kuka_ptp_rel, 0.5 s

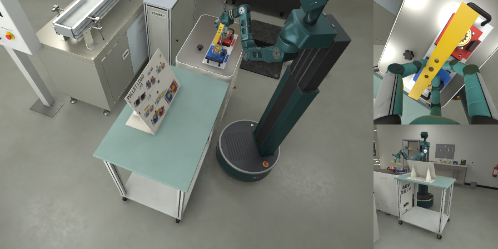R joints 78 43 99 34 -96 143, 261 -526 1022, 12 -26 -96, -88 42 -22, 35, tips 0 -31 153, 20 11 151, -20 12 150. Torso joints 636. Base. Camera 781 945 2128, -12 -54 -83, -99 15 5

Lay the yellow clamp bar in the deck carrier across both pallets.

PTP_REL {A1 2.86, A2 2.70, A3 -9.09, A4 2.82, A5 -2.38, A6 2.03}
GRIP(19.5)
